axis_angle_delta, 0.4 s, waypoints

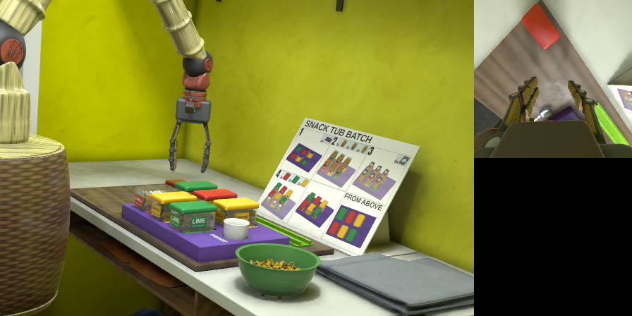R 647 208 891, -1 0 -100, 81 -58 -1, 69. Base. Camera -464 -1613 1314, 56 81 -18, 83 -56 9

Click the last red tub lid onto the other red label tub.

position: 4.5 9.7 -2.9; rotation: 0.01 -0.01 1.00 29.2
